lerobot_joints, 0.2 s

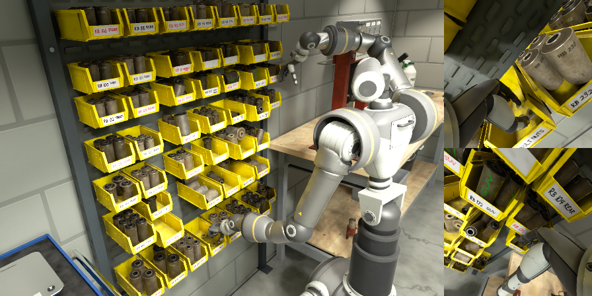R joints 144 26 -102 96 -83 81 -111, 546 -26 1334, 0 0 -100, 100 0 0, 81, tips 13 -10 103, 18 89 104, 3 90 105, -11 90 102, -24 88 86. L joints 13 18 3 67 1 -24 13, 560 389 669, 21 15 -97, -95 -21 -23, 14, tips 13 -21 104, 13 -58 105, 6 -38 53, -8 -36 47, -18 -35 43. Torso joints 267. Camera -467 989 1619, 78 -50 -39, -56 -83 -5
{"right_j1.pos": 144.2, "right_j2.pos": 25.5, "right_j3.pos": -102.4, "right_j4.pos": 96.3, "right_j5.pos": -82.6, "right_j6.pos": 80.7, "right_j7.pos": -110.8, "right_grip.pos": 100, "right_thumb_x.pos": 12.5, "right_thumb_y.pos": -10.3, "right_thumb_z.pos": 103.3, "right_index_x.pos": 17.8, "right_index_y.pos": 89.0, "right_index_z.pos": 104.3, "right_middle_x.pos": 3.3, "right_middle_y.pos": 89.6, "right_middle_z.pos": 105.3, "right_ring_x.pos": -10.6, "right_ring_y.pos": 89.9, "right_ring_z.pos": 102.2, "right_little_x.pos": -23.7, "right_little_y.pos": 87.8, "right_little_z.pos": 85.8, "left_j1.pos": 12.7, "left_j2.pos": 17.6, "left_j3.pos": 3.0, "left_j4.pos": 67.4, "left_j5.pos": 1.2, "left_j6.pos": -24.3, "left_j7.pos": 13.4, "left_grip.pos": 17, "left_thumb_x.pos": 12.9, "left_thumb_y.pos": -21.2, "left_thumb_z.pos": 104.2, "left_index_x.pos": 12.9, "left_index_y.pos": -57.9, "left_index_z.pos": 105.3, "left_middle_x.pos": 5.6, "left_middle_y.pos": -37.7, "left_middle_z.pos": 52.6, "left_ring_x.pos": -8.1, "left_ring_y.pos": -35.8, "left_ring_z.pos": 47.2, "left_little_x.pos": -18.3, "left_little_y.pos": -34.9, "left_little_z.pos": 43.1, "t1.pos": 266.5}

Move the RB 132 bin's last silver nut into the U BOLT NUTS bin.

{"right_j1.pos": 144.2, "right_j2.pos": 25.5, "right_j3.pos": -102.4, "right_j4.pos": 96.3, "right_j5.pos": -82.6, "right_j6.pos": 80.8, "right_j7.pos": -110.7, "right_grip.pos": 100, "right_thumb_x.pos": 12.5, "right_thumb_y.pos": -10.3, "right_thumb_z.pos": 103.3, "right_index_x.pos": 17.8, "right_index_y.pos": 89.0, "right_index_z.pos": 104.3, "right_middle_x.pos": 3.3, "right_middle_y.pos": 89.6, "right_middle_z.pos": 105.3, "right_ring_x.pos": -10.6, "right_ring_y.pos": 89.9, "right_ring_z.pos": 102.2, "right_little_x.pos": -23.7, "right_little_y.pos": 87.8, "right_little_z.pos": 85.8, "left_j1.pos": 6.1, "left_j2.pos": 16.6, "left_j3.pos": 5.6, "left_j4.pos": 77.1, "left_j5.pos": -0.4, "left_j6.pos": -24.7, "left_j7.pos": 14.5, "left_grip.pos": 20, "left_thumb_x.pos": 12.9, "left_thumb_y.pos": -19.2, "left_thumb_z.pos": 104.2, "left_index_x.pos": 12.9, "left_index_y.pos": -58.4, "left_index_z.pos": 105.3, "left_middle_x.pos": 5.6, "left_middle_y.pos": -36.9, "left_middle_z.pos": 57.2, "left_ring_x.pos": -8.1, "left_ring_y.pos": -33.8, "left_ring_z.pos": 52.2, "left_little_x.pos": -18.3, "left_little_y.pos": -33.9, "left_little_z.pos": 45.9, "t1.pos": 266.5}
